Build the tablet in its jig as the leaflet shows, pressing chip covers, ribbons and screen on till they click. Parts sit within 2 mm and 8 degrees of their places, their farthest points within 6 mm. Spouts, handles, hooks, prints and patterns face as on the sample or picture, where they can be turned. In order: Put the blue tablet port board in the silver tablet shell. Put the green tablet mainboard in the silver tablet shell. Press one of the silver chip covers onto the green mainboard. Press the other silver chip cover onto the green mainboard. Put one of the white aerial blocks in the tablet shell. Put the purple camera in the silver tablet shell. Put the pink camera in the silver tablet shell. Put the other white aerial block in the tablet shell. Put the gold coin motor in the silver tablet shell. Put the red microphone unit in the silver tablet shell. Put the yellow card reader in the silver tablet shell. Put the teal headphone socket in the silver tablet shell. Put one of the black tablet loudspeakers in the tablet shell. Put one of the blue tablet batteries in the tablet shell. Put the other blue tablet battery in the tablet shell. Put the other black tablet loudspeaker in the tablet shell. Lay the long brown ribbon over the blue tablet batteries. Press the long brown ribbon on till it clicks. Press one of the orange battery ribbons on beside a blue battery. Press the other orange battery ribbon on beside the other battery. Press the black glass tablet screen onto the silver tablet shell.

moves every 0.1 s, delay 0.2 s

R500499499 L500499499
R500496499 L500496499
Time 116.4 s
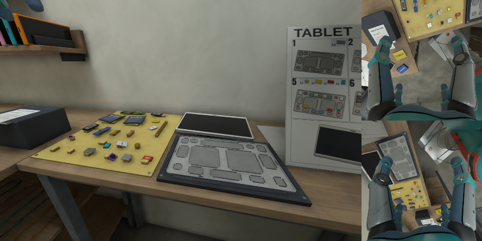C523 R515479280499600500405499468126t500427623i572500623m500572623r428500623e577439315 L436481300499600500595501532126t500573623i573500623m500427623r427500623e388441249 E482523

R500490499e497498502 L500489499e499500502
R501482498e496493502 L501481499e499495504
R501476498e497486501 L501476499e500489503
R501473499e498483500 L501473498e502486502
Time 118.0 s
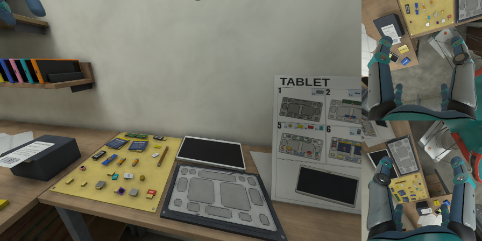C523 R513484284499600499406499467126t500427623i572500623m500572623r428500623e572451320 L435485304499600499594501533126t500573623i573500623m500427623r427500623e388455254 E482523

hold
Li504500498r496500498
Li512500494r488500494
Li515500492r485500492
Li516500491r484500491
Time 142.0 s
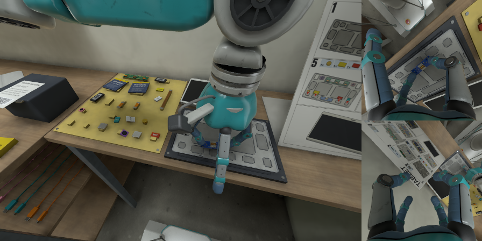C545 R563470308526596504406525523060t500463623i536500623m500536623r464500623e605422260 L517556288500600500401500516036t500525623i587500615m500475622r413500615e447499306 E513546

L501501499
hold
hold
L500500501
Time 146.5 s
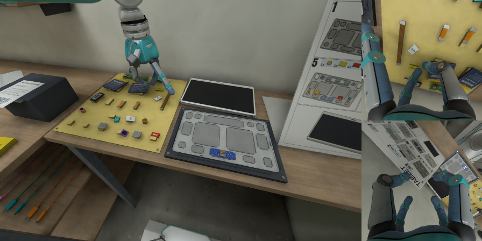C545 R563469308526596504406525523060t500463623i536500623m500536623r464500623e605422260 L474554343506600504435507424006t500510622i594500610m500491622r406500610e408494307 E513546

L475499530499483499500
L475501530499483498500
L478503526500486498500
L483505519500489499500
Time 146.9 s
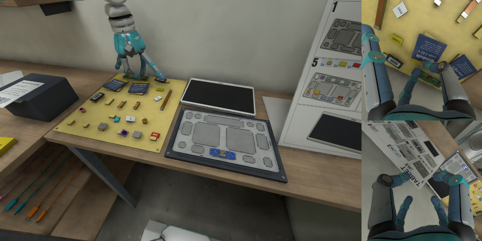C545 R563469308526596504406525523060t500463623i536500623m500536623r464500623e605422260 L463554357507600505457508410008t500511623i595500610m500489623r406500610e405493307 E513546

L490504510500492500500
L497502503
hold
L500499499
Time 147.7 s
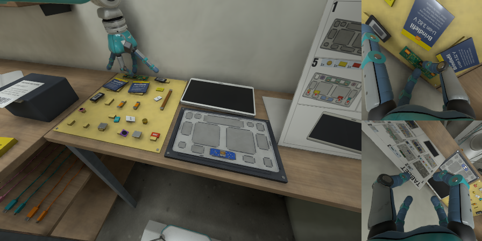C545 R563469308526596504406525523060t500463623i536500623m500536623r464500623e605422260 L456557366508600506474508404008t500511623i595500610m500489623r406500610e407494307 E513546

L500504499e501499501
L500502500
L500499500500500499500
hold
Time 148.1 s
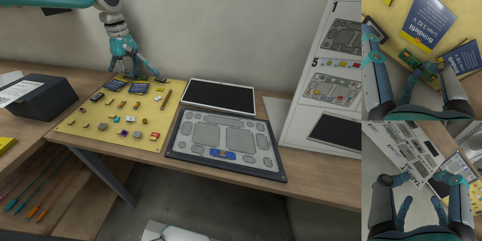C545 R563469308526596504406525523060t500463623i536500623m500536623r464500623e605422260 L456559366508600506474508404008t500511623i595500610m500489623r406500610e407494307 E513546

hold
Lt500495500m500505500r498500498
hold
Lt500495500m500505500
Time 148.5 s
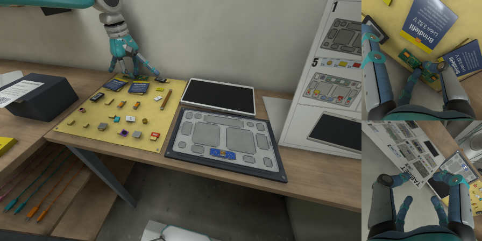C545 R563469308526596504406525523060t500463623i536500623m500536623r464500623e605422260 L456559366509599506474508404008t500511623i595500610m500489623r406500610e407494307 E513546

Lt500499500m500502499
Lt500495498i501500499m500508496r499500499
Lt500492495i498500502m500512493r502500501
Lt500491495i495500504m500512493r504500504
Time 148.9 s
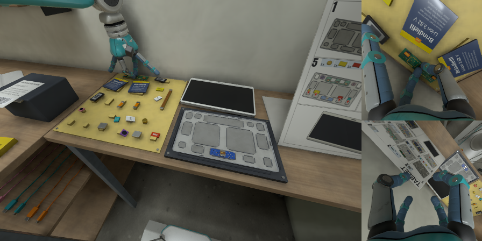C545 R563469308526596504406525523060t500463623i536500623m500536623r464500623e605422260 L456559366509599506474508404001t500507624i595500610m500492624r406500610e407494307 E513546

Li494500505m500512493r505500504
Li494500505r504500503
Li495500504r504500503
hold
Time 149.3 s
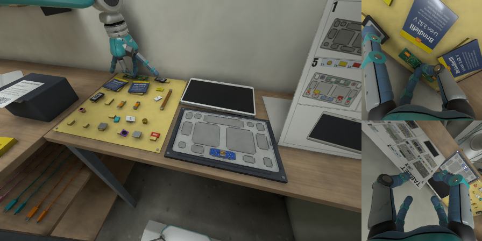C545 R563469308526596504406525523060t500463623i536500623m500536623r464500623e605422260 L456559366509599506474508404000t500504622i591500613m500494623r410500614e407494307 E513546

Lr503500502
Li498500501
hold
L499497499r501500501
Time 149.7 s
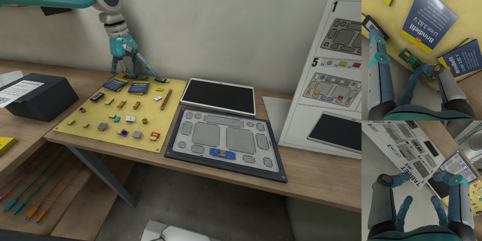C545 R563469308526596504406525523060t500463623i536500623m500536623r464500623e605422260 L456559366509599506474508404000t500504622i586500617m500494623r414500617e407494307 E513546

L499494499
L500490500
L501490500
Lr499500499
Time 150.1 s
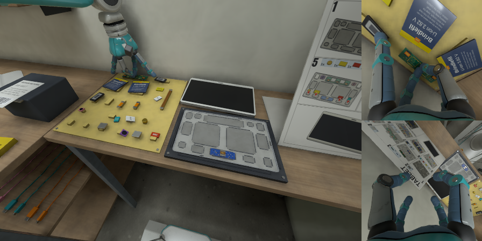C545 R563469308526596504406525523060t500463623i536500623m500536623r464500623e605422260 L456558366509599505474508404000t500505622i581500620m500494623r415500618e407493307 E513546

Lr499500499
hold
hold
L504494495
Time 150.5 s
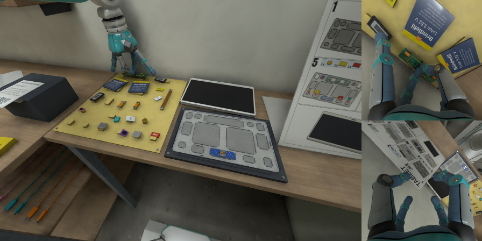C545 R563469308526596504406525523060t500463623i536500623m500536623r464500623e605422260 L456556366509599506474508404000t500505622i581500620m500494623r418500619e406493307 E513546

L510491490
L519491483
L528493476501499500500
L535496471
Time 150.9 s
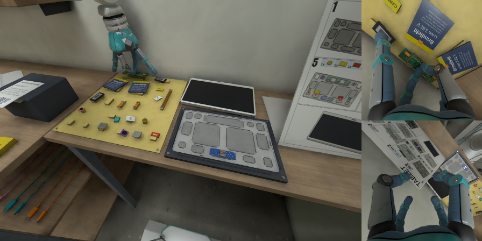C545 R563469308526596504406525523060t500463623i536500623m500536623r464500623e605422260 L458555364509599506474508404000t500505622i581500620m500494623r419500620e406492307 E513546

L538498468
L538498468
L538498468
L539498467500499500500
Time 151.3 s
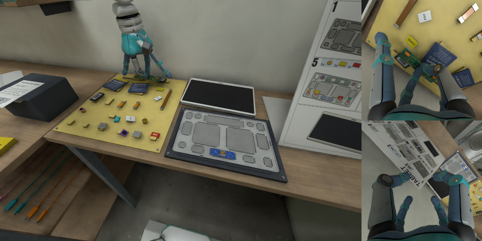C545 R563469308526596504406525523060t500463623i536500623m500536623r464500623e605422260 L473553353509599507475509404000t500505622i581500620m500494623r419500620e409494307 E513546

L539499467e523505502
L539499467501500500500e525504502
L538499468
L538498468500499500500
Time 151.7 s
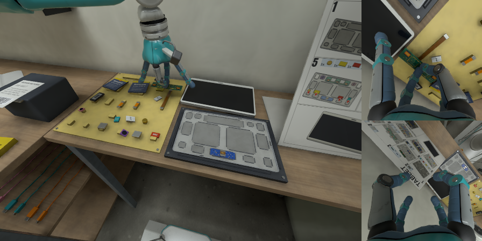C545 R563469308526596504406525523060t500463623i536500623m500536623r464500623e605422260 L490553339509599507476509403000t500505622i581500620m500494623r419500620e418497308 E513546

L538498467500499500500
L539499467
L538500468501500499500
L536501470
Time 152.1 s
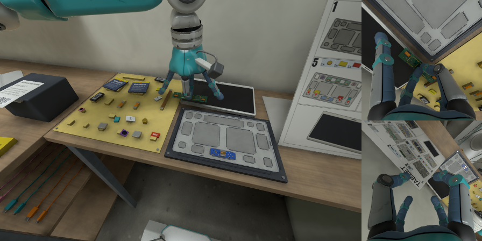C545 R563469308526596504406525523060t500463623i536500623m500536623r464500623e605422260 L507553324508599507477509403000t500505622i581500620m500494623r419500620e431500308 E513546

L532503473
L521508482500499500500
L511512490
L504508495
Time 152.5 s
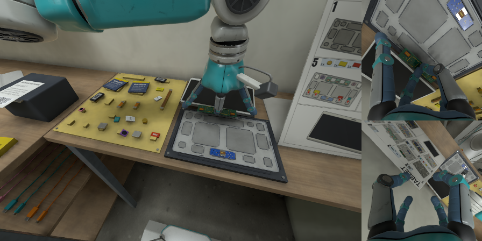C545 R563469308526596504406525523060t500463623i536500623m500536623r464500623e605422260 L523554312509599508477510403000t500505622i581500620m500494623r419500620e446503304 E513546

hold
hold
L500499500499500500500
L500501501497500500500
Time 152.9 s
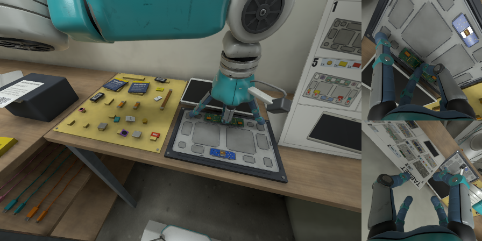C545 R563469308526596504406525523060t500463623i536500623m500536623r464500623e605422260 L526558309509599508478510403000t500505622i581500620m500494623r419500620e449505303 E513546

L500501500
L500501499
hold
hold
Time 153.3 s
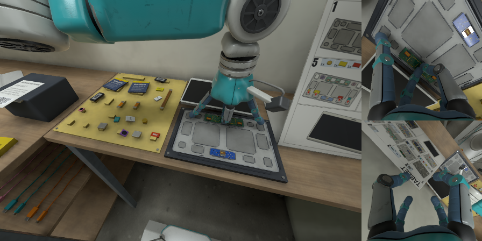C545 R563469308526596504406525523060t500463623i536500623m500536623r464500623e605422260 L526559309509599506478507403000t500505622i581500620m500494623r419500620e449505302 E513546

hold
L499498499500501501500
L499498499500501502500
L500498500
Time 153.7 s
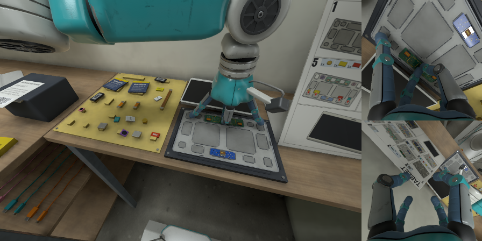C545 R563469308526596504406525523060t500463623i536500623m500536623r464500623e605422260 L526559309509599506478508403000t500505622i581500620m500494623r419500620e449505302 E513546

L500499500
hold
hold
Lt500495496i505500497m500510494r498500499
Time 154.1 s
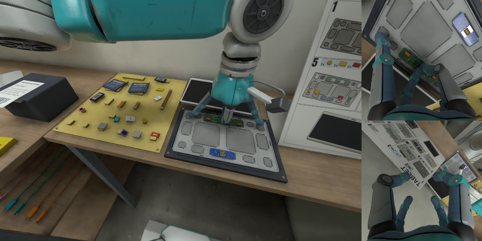C545 R563469308526596504406525523060t500463623i536500623m500536623r464500623e605422260 L526559309507600505477507403000t500505622i581500620m500494623r419500620e450504302 E513546

Lt500500498m500503497r490500493
Lt500506500i511500493m500495500r486500490
Lt500508501i513500490m500492501r489500491
Lr492500494
Lr495500496
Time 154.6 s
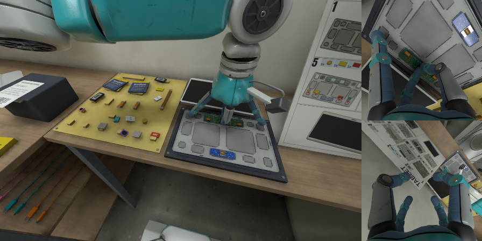C545 R563469308526596504406525523060t500463623i536500623m500536623r464500623e605422260 L526559309507600505477507403000t500507622i585500617m500494622r414500617e450505302 E513546

Lr496500496
hold
Li501500499
hold
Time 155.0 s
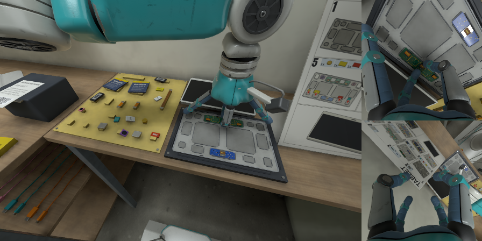C545 R563469308526596504406525523060t500463623i536500623m500536623r464500623e605422260 L526559309507600505477507403013t500513623i595500609m500487623r405500610e450505302 E513546

Lr498500498
Lr498500498
Lr498500498
L497494499r496500496
L493487498e494493506
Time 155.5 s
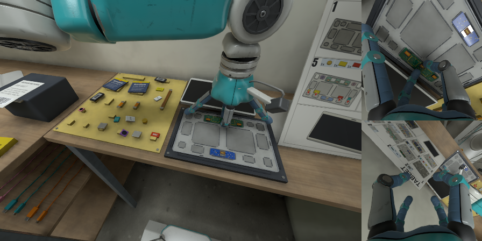C545 R563469308526596504406525523060t500463623i536500623m500536623r464500623e605422260 L526559309507600505477507403013t500513623i595500610m500487623r408500612e450505302 E513546

L481485495499500501500
L464489492498500502500
L451494491498499502500
L447497490499500502500
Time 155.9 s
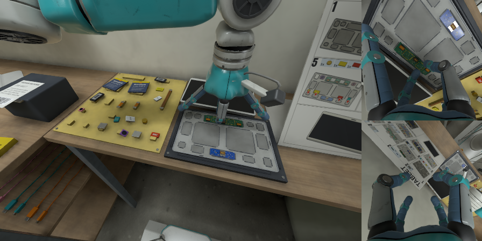C545 R563469308526596504406525523060t500463623i536500623m500536623r464500623e605422260 L520555308506600505477506403013t500513623i595500610m500487623r408500612e446503304 E513546

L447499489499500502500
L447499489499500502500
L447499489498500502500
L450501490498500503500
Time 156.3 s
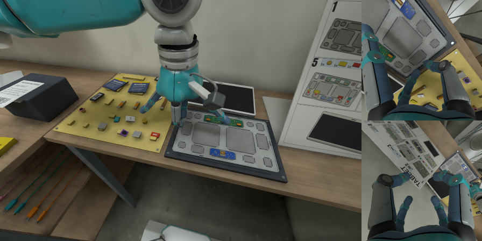C545 R563469308526596504406525523060t500463623i536500623m500536623r464500623e605422260 L497554304504600503477504403013t500513623i595500610m500487623r408500612e425505305 E513546

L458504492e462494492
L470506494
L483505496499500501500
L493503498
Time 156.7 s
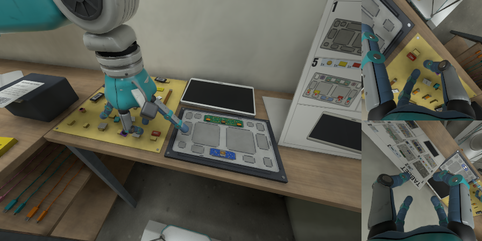C545 R563469308526596504406525523060t500463623i536500623m500536623r464500623e605422260 L476556300501600501477501403013t500513623i595500610m500487623r408500612e405504302 E513546

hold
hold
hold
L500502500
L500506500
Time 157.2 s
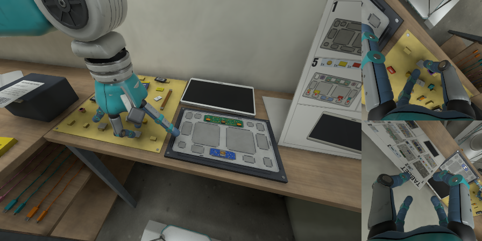C545 R563469308526596504406525523060t500463623i536500623m500536623r464500623e605422260 L473557299500600500477500403013t500513623i595500610m500487623r408500612e401503300 E513546

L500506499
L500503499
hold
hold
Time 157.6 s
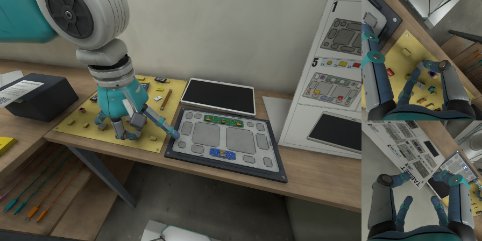C545 R563469308526596504406525523060t500463623i536500623m500536623r464500623e605422260 L474559299500600500477500403013t500513623i595500610m500487623r408500612e401504300 E513546

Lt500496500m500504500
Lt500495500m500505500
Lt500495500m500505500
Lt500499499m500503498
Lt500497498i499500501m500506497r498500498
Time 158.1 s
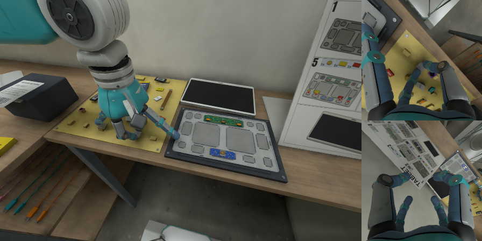C545 R563469308526596504406525523060t500463623i536500623m500536623r464500623e605422260 L474560299500600500477500403009t500511623i595500610m500488624r408500612e401504300 E513546

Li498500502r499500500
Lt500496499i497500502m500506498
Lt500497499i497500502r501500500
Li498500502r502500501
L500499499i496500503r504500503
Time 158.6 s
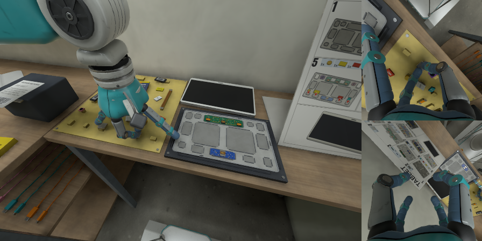C545 R563469308526596504406525523060t500463623i536500623m500536623r464500623e605422260 L474559299500600500477500403003t500509622i593500611m500492623r408500612e401504300 E513546

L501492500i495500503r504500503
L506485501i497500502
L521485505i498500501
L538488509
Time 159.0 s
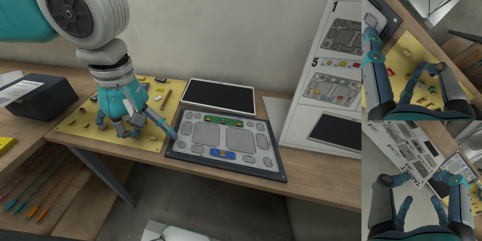C545 R563469308526596504406525523060t500463623i536500623m500536623r464500623e605422260 L474558299500600500477500403003t500509623i589500614m500492623r411500614e401504300 E513546

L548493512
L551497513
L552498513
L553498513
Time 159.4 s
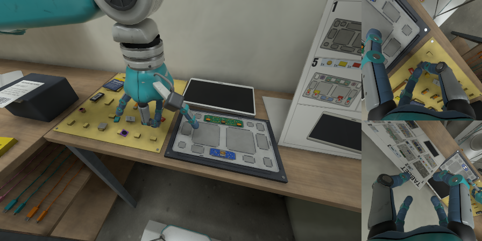C545 R563469308526596504406525523060t500463623i536500623m500536623r464500623e605422260 L488554303500600500477500403003t500509623i587500616m500492623r413500616e416503305 E513546

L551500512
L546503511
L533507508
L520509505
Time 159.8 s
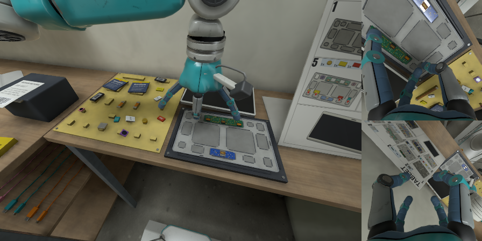C545 R563469308526596504406525523060t500463623i536500623m500536623r464500623e605422260 L511554309500600500477500403003t500509623i587500616m500492623r413500616e439502306 E513546

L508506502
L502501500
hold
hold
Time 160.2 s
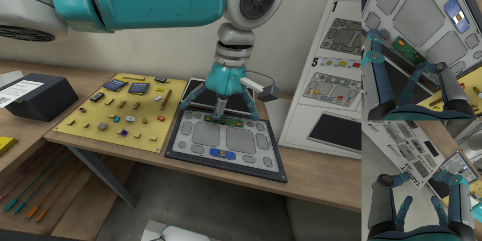C545 R563469308526596504406525523060t500463623i536500623m500536623r464500623e605422260 L522557312500600500477500403003t500509623i587500616m500492623r413500616e450502304 E513546

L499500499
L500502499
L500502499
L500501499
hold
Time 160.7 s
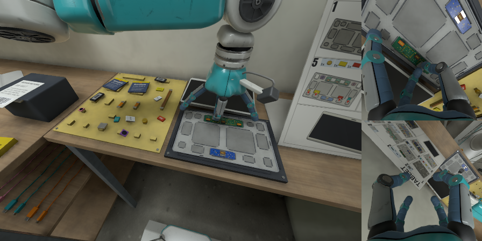C545 R563469308526596504406525523060t500463623i536500623m500536623r464500623e605422260 L522558312500600500477500403003t500509623i587500616m500492623r413500616e450502304 E513546

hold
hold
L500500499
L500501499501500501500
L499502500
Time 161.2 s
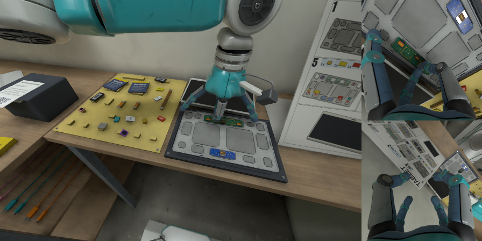C545 R563469308526596504406525523060t500463623i536500623m500536623r464500623e605422260 L522559312500600500477500403003t500509623i587500616m500492623r413500616e450503303 E513546

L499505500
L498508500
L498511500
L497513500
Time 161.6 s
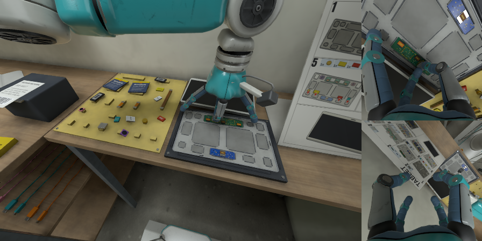C545 R563469308526596505406525523060t500463623i536500623m500536623r464500623e605422260 L522559312500600501477501403003t500509623i587500616m500492623r413500616e450503303 E513546

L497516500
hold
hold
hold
